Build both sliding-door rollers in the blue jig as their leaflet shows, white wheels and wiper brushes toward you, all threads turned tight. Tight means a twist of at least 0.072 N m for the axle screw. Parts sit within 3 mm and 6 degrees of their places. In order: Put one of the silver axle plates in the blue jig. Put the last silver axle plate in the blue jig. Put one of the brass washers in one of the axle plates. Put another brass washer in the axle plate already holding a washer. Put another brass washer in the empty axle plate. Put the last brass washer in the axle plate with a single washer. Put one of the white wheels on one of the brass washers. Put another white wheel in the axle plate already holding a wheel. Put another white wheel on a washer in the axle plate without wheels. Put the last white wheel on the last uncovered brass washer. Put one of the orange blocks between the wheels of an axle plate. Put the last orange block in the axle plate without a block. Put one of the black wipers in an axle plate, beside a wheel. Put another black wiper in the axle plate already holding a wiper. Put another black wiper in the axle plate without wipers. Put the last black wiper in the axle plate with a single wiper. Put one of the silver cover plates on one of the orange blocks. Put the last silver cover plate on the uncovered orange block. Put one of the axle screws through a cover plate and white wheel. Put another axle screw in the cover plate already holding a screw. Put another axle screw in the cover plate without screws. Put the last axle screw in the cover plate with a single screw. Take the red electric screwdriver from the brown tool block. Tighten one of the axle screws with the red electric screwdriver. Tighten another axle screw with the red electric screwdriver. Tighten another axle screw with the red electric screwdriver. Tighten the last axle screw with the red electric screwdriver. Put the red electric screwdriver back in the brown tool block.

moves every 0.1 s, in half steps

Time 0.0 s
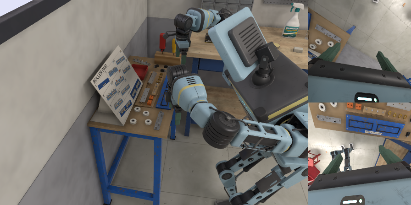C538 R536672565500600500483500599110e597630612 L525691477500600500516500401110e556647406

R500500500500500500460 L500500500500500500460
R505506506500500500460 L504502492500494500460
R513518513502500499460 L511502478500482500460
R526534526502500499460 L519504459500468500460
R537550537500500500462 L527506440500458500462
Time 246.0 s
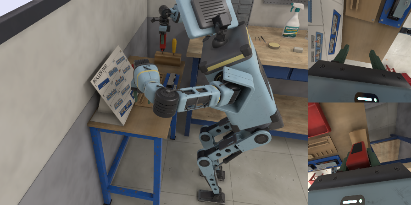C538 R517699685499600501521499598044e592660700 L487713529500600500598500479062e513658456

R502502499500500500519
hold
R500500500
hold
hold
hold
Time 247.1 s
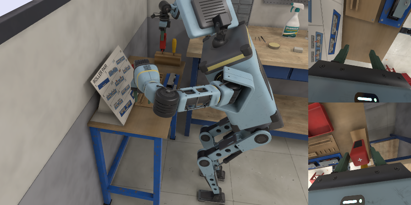C538 R517689685499600501521499598063e590656699 L487713529500600500598500479062e513658456

R503438500
R509450498
R517466496
R534478491
R545488489
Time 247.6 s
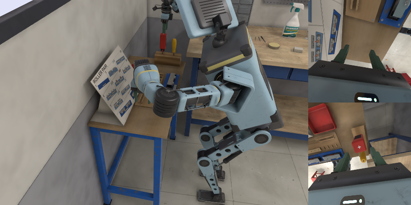C538 R521677684499600501521499598063e591653698 L486713529500600500598500479062e513658456

R542494492
R533498494
R522500495
R513500497
R507500499
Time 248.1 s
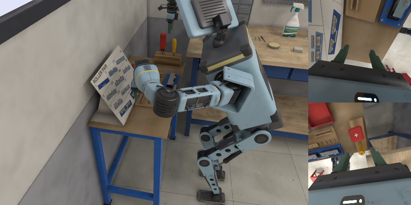C538 R529676683499600501521499598063e597655700 L487713529500600500598500479062e513658456

hold
hold
hold
hold
hold
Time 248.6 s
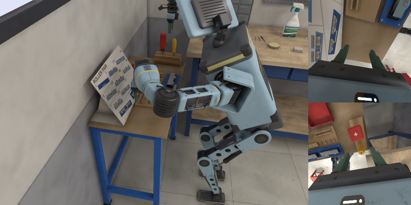C538 R529676683499600501521499598063e597655700 L487713529500600500598500479062e513658456

hold
hold
hold
hold
hold
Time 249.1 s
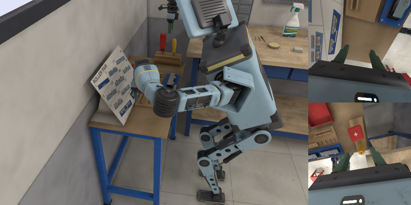C538 R529676683499600501521499598063e597655700 L487713529500600500598500479062e513658456

done
